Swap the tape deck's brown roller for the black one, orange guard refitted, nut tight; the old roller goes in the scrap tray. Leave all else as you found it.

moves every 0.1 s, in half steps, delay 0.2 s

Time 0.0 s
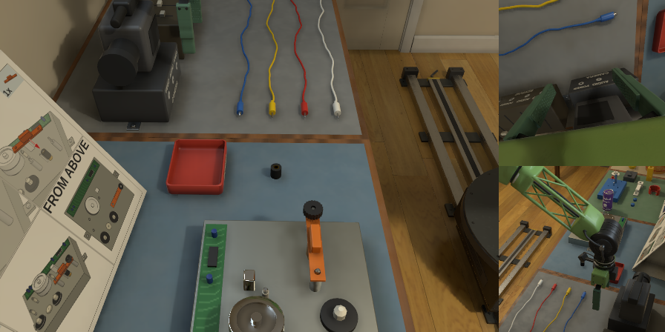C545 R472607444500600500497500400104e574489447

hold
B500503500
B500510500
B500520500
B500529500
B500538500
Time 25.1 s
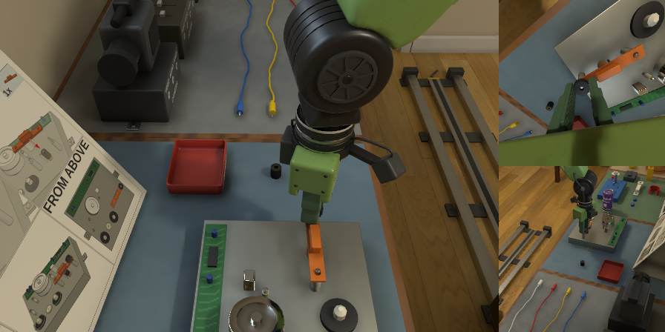C545 R520620344500600500484500401024e594468352

R502496500500418500500
R502496500500420500500
R502496500500420500500
R502496500500418500500
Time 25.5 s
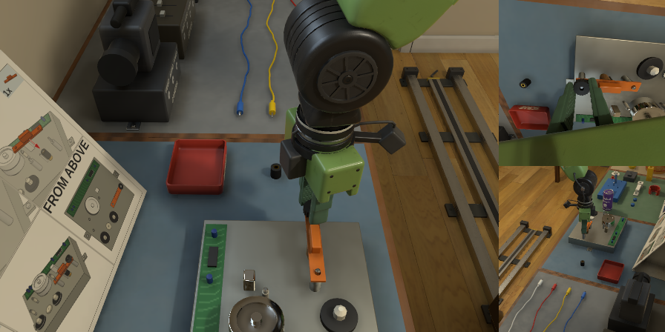C545 R520620344500600500544500410024e594468352

R502496500500418500500
R502496500500420500500
R502496502500420500500
R502496502500418500500
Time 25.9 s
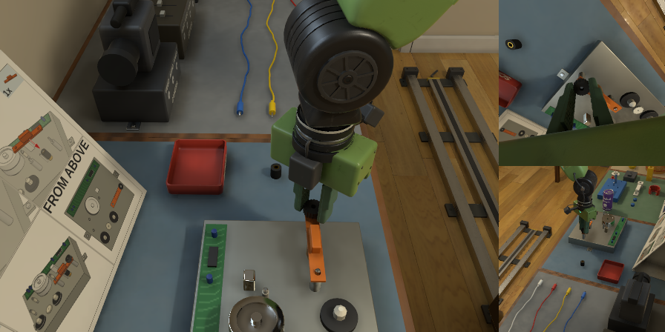C545 R520620344500600500588500453024e594468352

R502494502500418500500
R500494502500418500500
R500494502500418500500
R500494502500420500500
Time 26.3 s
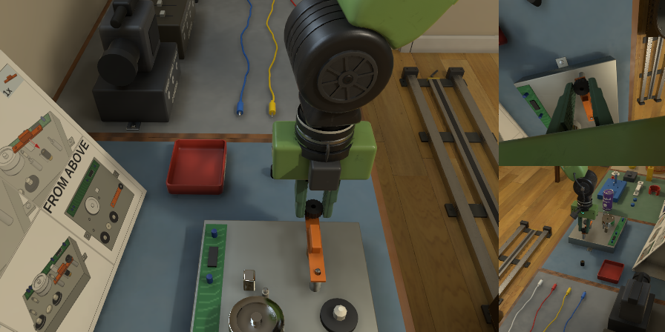C545 R520620344500600500599500514024e594468352

R500494502500420500500
R500494502500418500500
R500494502500426500500
R500494502500456500500
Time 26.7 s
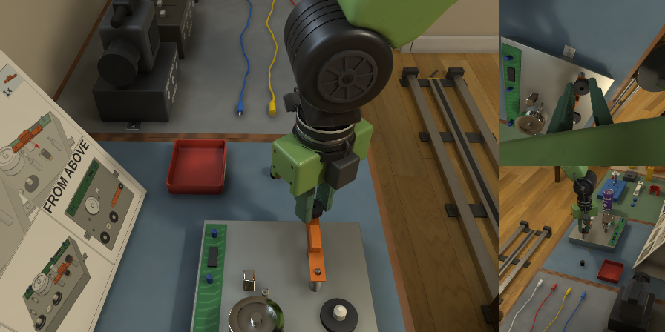C545 R520620344500600500572500569024e594468352

hold
hold
R500494502500502500510
R500494502500502500507
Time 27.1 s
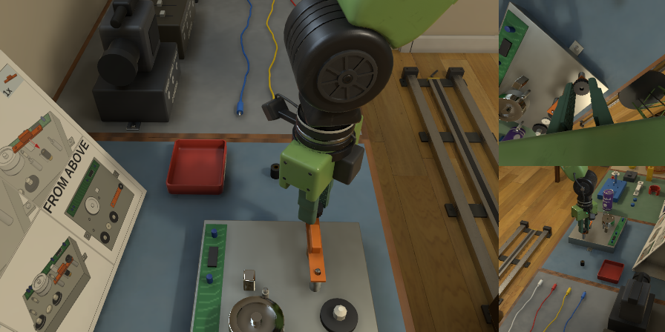C545 R520620344500600500557500582024e594468352

hold
hold
hold
R500494500500510500500
R500486500500524500500
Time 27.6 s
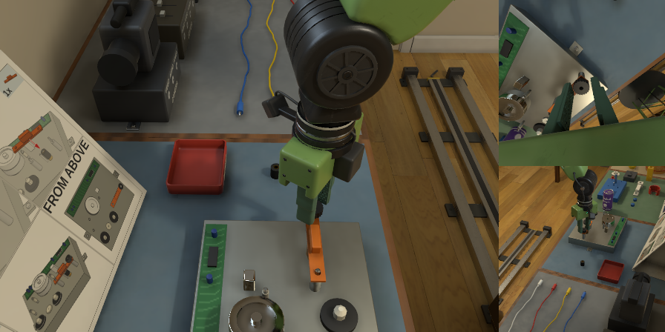C545 R520619344500600500558500582031e595468352

R500486500500544500500
R500494500500566500500
R500500500500578500500
R500500500500580500500
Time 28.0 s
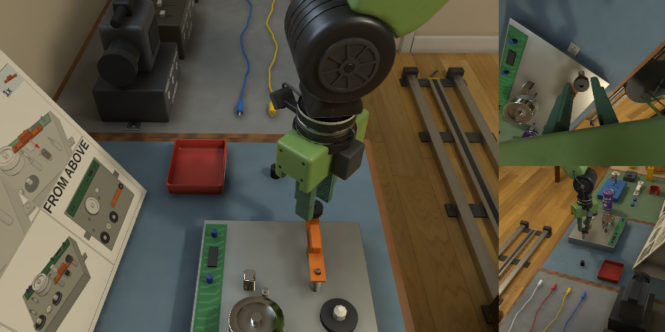C545 R520617344500600500576500564031e596467352

R500500500500580500500
R500500500500580500500
R500498500500580500500
R500500500500580500500
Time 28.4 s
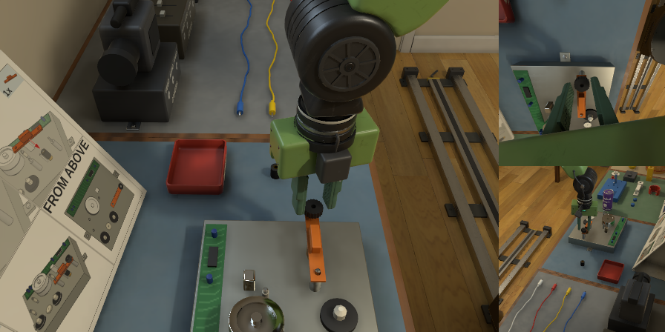C545 R520617344500600500600500508031e596466352

R500500500500580500500
R500500500500580500500
R500500500500580500500
R500500500500580498500
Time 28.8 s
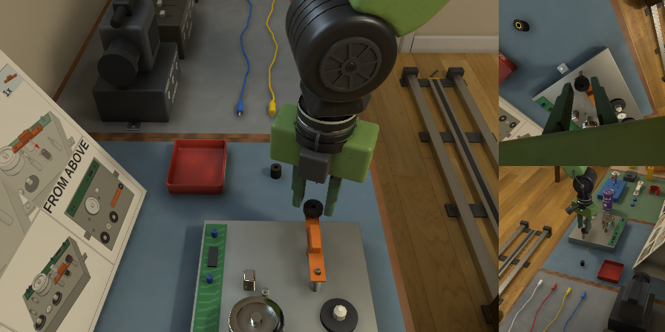C545 R520617344500600500586500449031e596466352

R500500500500580500500
R500500500500580500500
R500500500500578500500
R500500500500578500500
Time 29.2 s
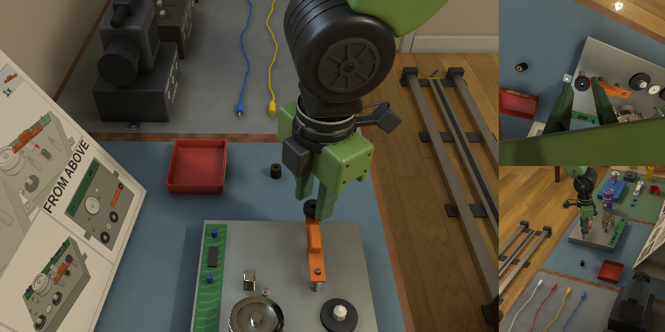C545 R520617344500600500541500409031e596467352

R502498498500580500500
R500500500500580500500
R500502500500580500500
R500500500500580500500
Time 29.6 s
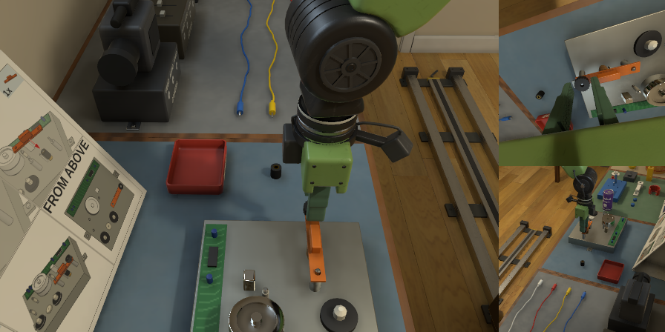C545 R520617344500600500481500402031e596467352

R500498500500580500500
R500500500500580500500
R500500500500580500500
R500500500500580500500
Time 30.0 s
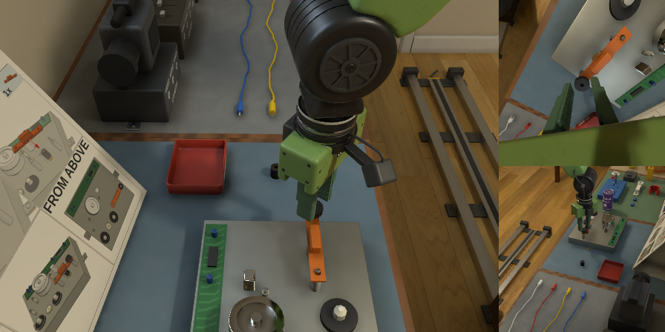C545 R520617344500600500428500431031e596467352

R500500500500580500500
R500500500500580500500
R500500500500580500500
R500500500500580500500
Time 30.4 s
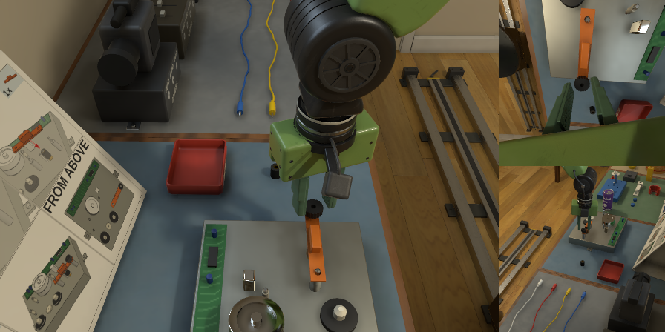C545 R520617344500600500401500485031e596467352

R500500500500580500500
R500500500500580500500
R500500500500580500500
R500506500500570500500
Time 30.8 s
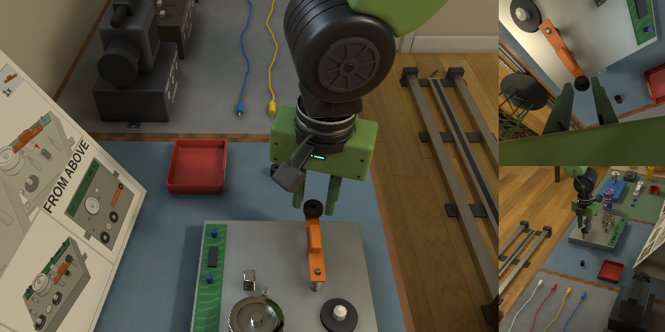C545 R520617344500600500411500545031e596467352

R500516500500552500500
R500520500500534500500
hold
hold
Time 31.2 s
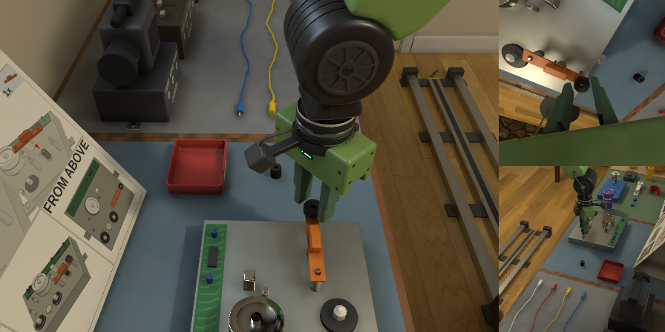C545 R520619344500600500441501581031e594468352

R500500500502500500500
R500500500500500500469
R500500500500500500500
hold
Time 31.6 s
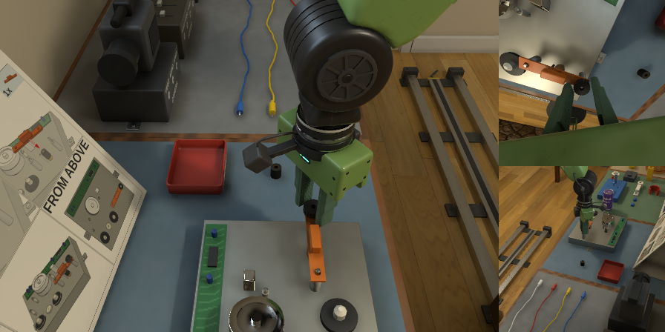C545 R520620344500600500444500583031e594468352

hold
hold
hold
R500500500500484500500
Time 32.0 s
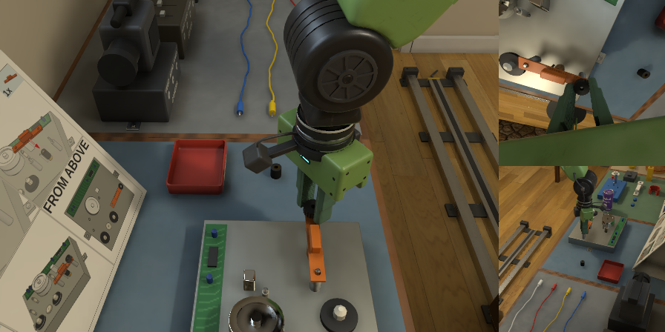C545 R520620344500600500444500583024e594468352

R500500500500452500500
R500500500500428500500
R500500500500420500500
R500498500500418500500
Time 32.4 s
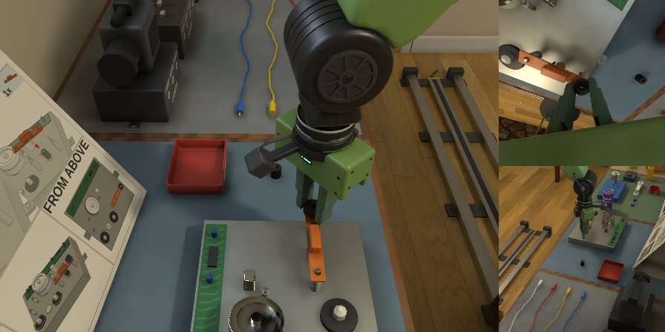C545 R520620344500600500426500567024e594468352

R500498500500418500500
R500498500500418500500
R500498500500418500500
R500498498500420500500
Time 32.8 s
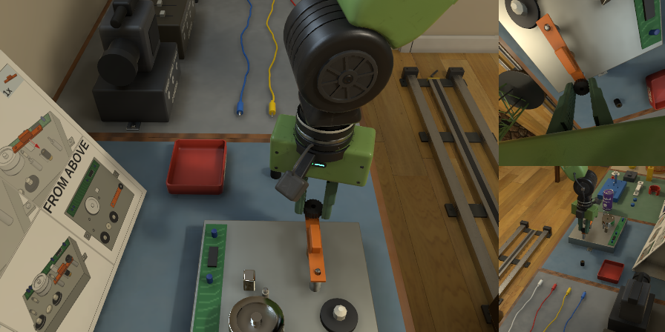C545 R520620344500600500401500511024e594468352

R500498498500420500500
R500498500500418500500
R500498500500418500500
R502498500500418500500
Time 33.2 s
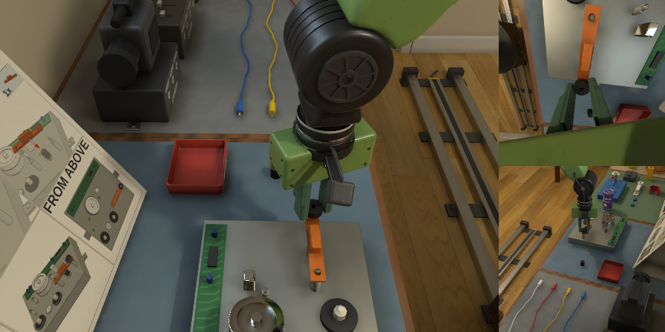C545 R520620344500600500413500451024e594468352

R502498498500418500500
R502498498500418500500
R502496500500420500500
R502496500500420500500
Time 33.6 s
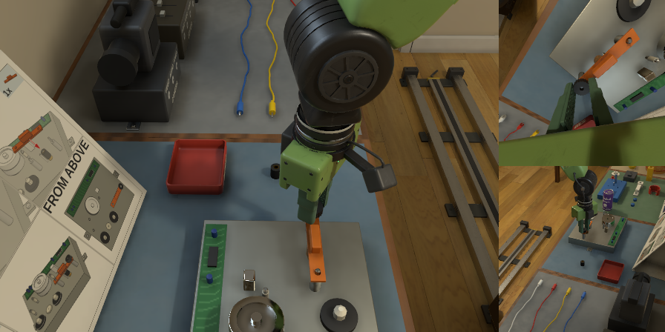C545 R520620344500600500459500409024e594468352

R502496500500418500500
R502496500500418498500
R502496500500418498500
R502496500500418500500
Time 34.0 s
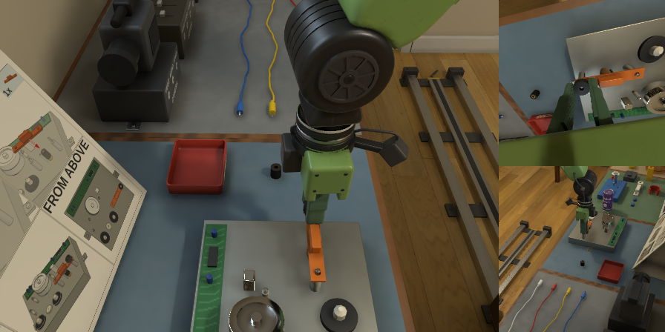C545 R520620344500600500520500402024e594468352

R502496500500420500500
R502496500500420500500
R502496500500418500500
R502496502500418500500
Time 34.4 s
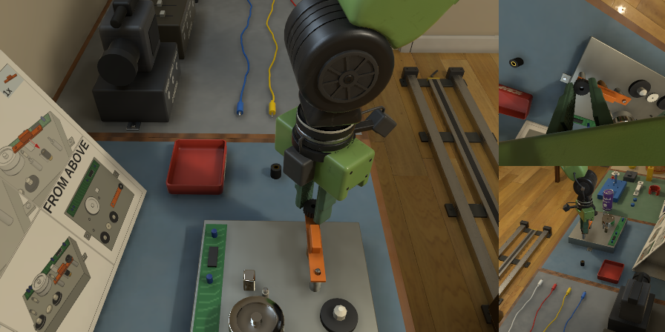C545 R520619344500600500573500432024e594468352

R502496502500418500500
R502494502500418500500
R502494502500420500500
R500494502500420500500
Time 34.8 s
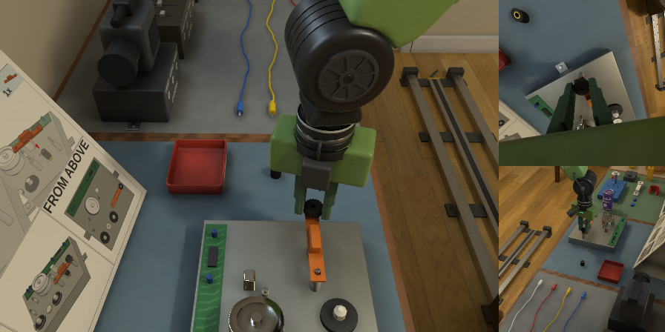C545 R520619344500600500599500488024e595468352

R500494502500418500500
R500494502500418500500
R500494502500418500500
R500494502500422500500
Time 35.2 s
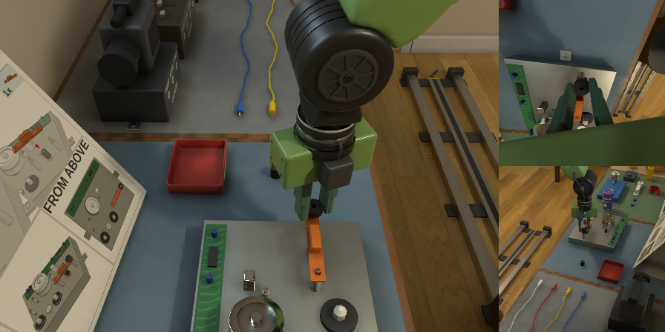C545 R520619344500600500587500549024e594468352

R500494502502450500500
hold
hold
R500494502500500500510
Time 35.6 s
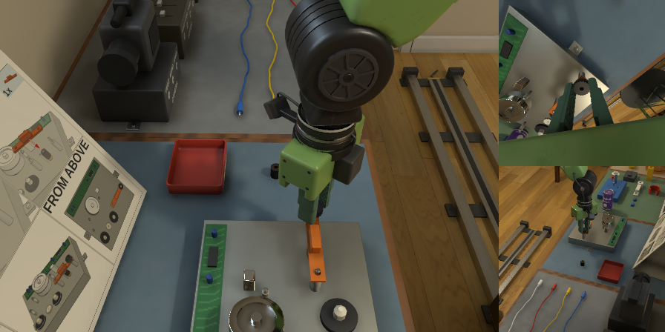C545 R520619344500600500557500582024e595468352

R500494502500500500507
hold
hold
R500500500502502500500
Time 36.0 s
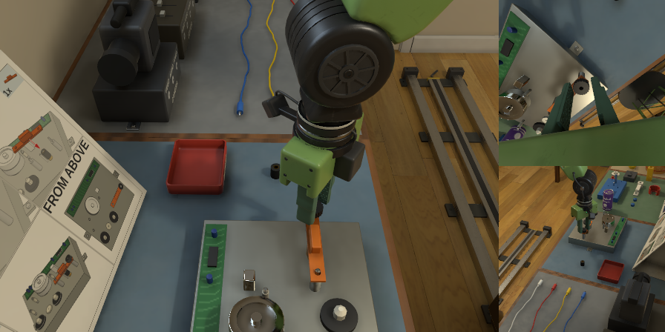C545 R520619344500600499557501582031e595467352

R500492500500514500500
R500486498500530500500
R500488500500552500500
R500496500500570500500
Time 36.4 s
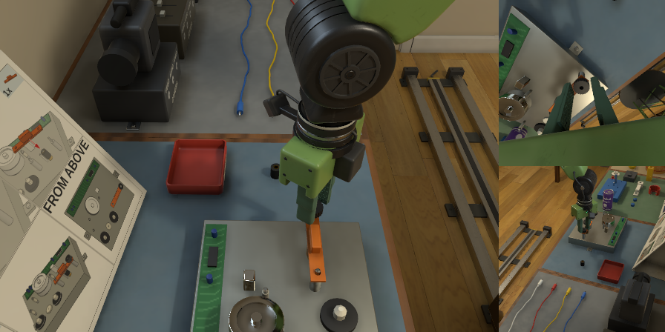C545 R520618344500600500563500578031e596467352

R500500502500580500500
R500500500500580500500
R500500500500580500500
R500500500500580500500
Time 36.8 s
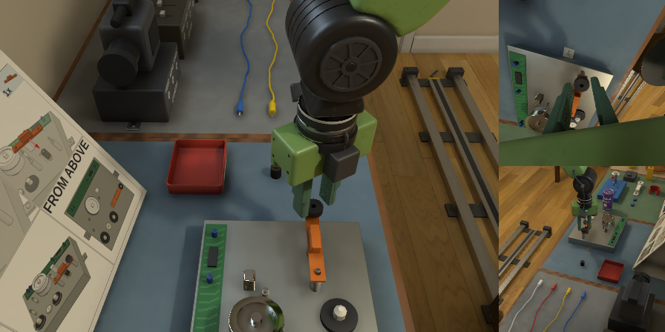C545 R520617344500600500594500535031e596466352

R500500500500580500500
R500500500500580500500
R500500500500580500500
R500500500498580500500
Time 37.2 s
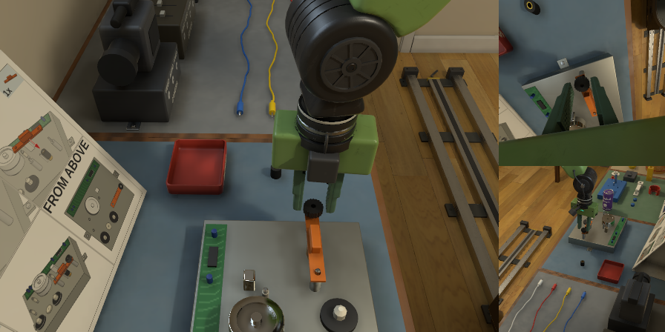C545 R520617344500600500597500474031e596466352

R500500500498580500500
R500500500500580500500
R500500498500580500500
R500500500500580500500
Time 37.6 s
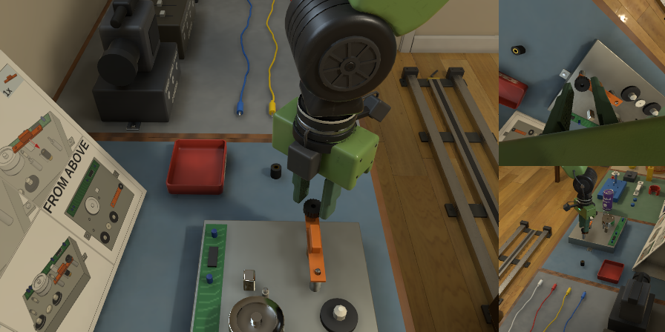C545 R520617344500600500564500423031e596466352

R500500500500580500500
R500500500500580500500
R500500500500580500500
R500500500500580500500
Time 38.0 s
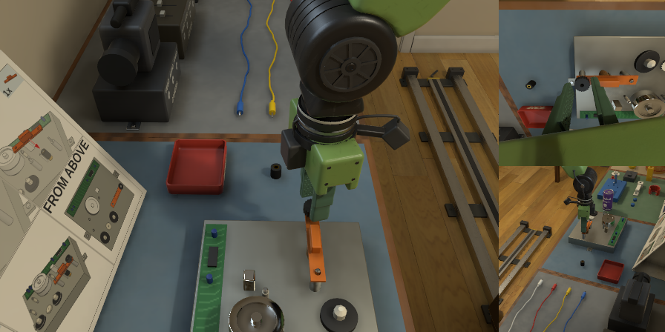C545 R520617344500600500508500400031e596466352

R500500500500580500500
R500500500500580500500
R500500500500580500500
R500500500500580500500
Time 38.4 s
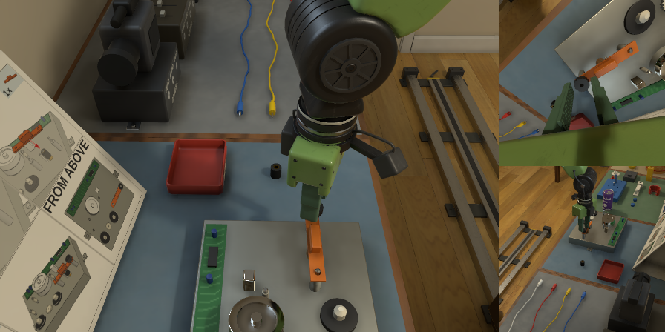C545 R520617344500600500449500414031e596467352

R500500500500580500500
R500500500500580500500
R502500500500580500500
R502500500500580500500
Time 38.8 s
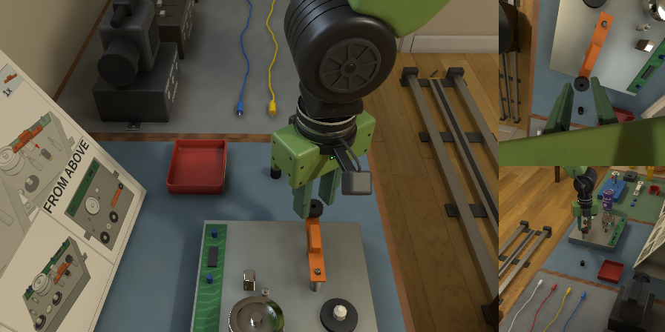C545 R520617344500600500408500460031e596467352

R500500500500580500500
R498500500500580500500
R500500500500580500500
R500500500500580500500
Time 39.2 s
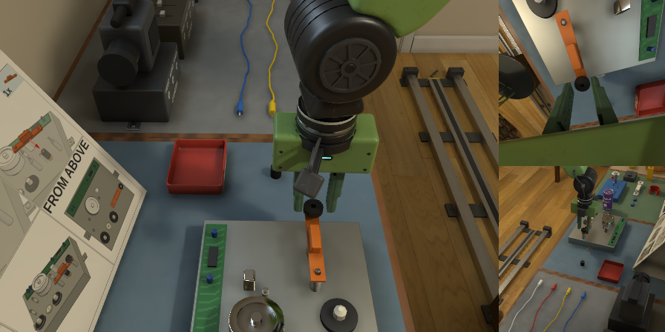C545 R520617344500600500402500520031e596467352

R500500500500578502500
R500508500500566502500
R500516500500548500500
R498516500500528500500
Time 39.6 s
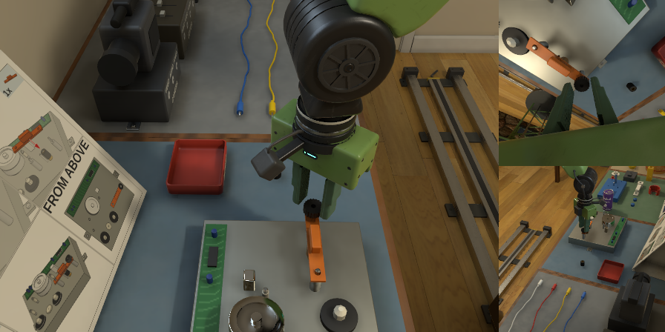C545 R520617344500600500430500572031e596467352

R500508500500510500500
hold
R500500500500500500469
hold
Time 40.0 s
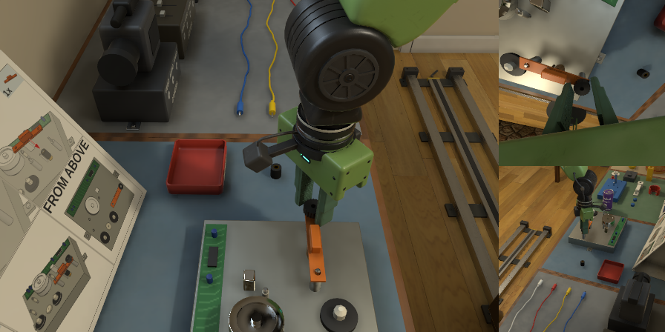C545 R520619344500600500444500583031e594468352

R500500500
hold
hold
hold
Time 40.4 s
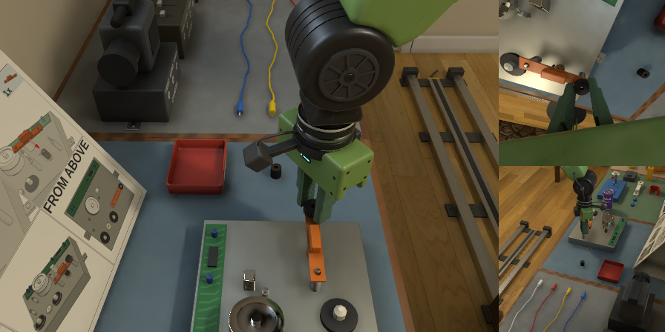C545 R520619344500600500444500583024e595468352

R500500500500498500500
R500500500500474500500
R500500500500442500500
R500500500500424500500
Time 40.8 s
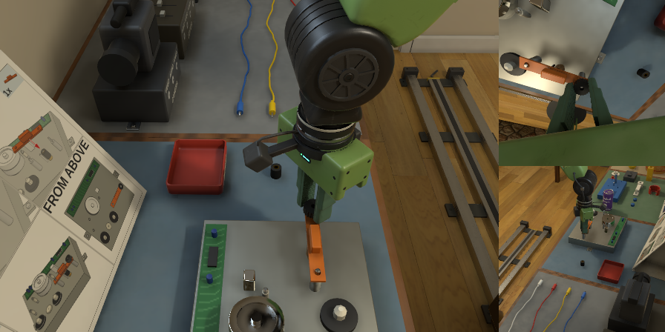C545 R520619344500600500442500581023e595468352

R500500500500420500500
R500500500500420500500
R500500500500420500500
R500500500500418500500
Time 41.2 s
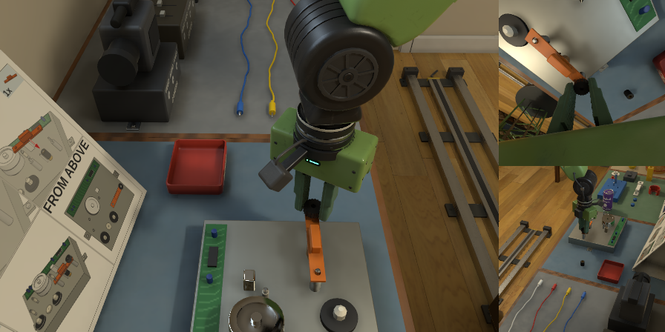C545 R520619344500600500407500537023e594468352

R500500500500418500500
R500500500500420500500
R500500500500420500500
R500498500500420500500
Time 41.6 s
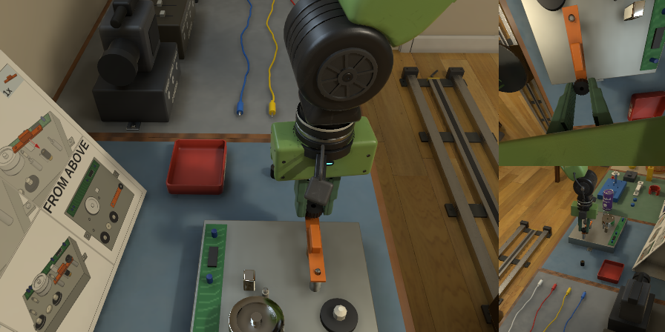C545 R520619344500600500403500476023e594468352

R500498500500420500500
R500498500500418500500
R502498500500418500500
R502498500500420500500
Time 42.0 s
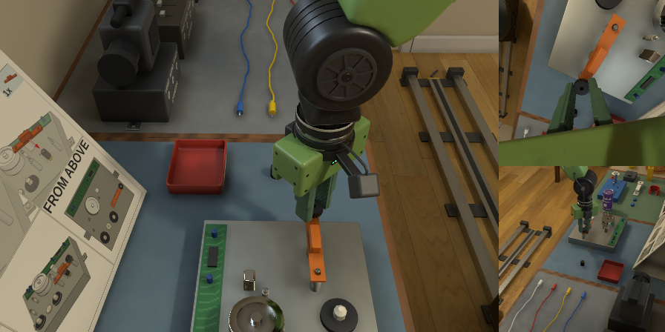C545 R520619344500600500435500424023e594468352

R502498500500420500500
R502498500500418500500
R502498500500418500500
R502498500500420500500
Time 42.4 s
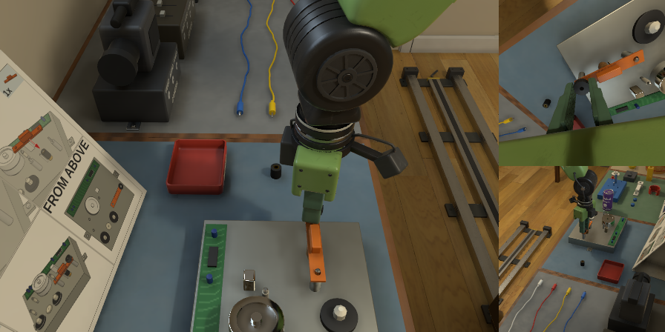C545 R520619344500600500492500400023e594468352

R502498500500420500500
R502498500500420500500
R502498500500420500500
R502496500500418500500
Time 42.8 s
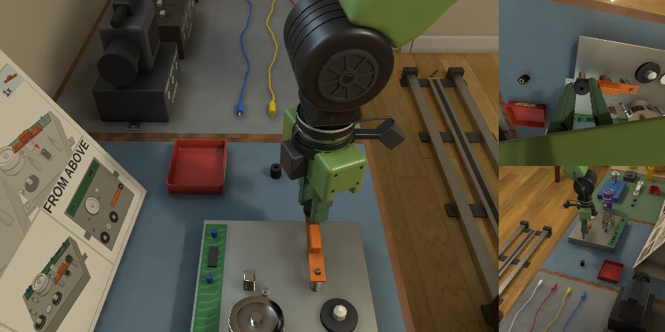C545 R520619344500600500551500414023e595468352

R502496500500418500500
R502496502500420498500
R502496502500420498500
R502496500500420500500
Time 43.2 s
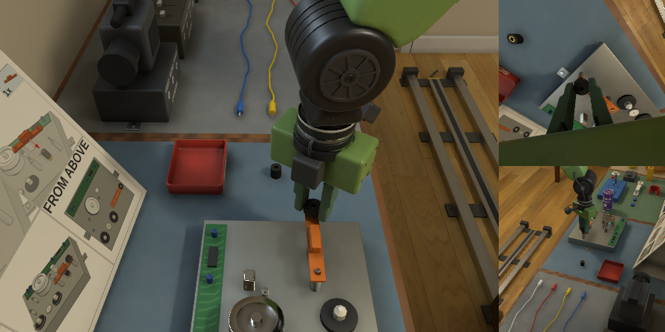C545 R520619344500600500592501460023e595468352

R502496500500420500500
R500496502500418498500
R500496502500418498500
R500496502500420500500
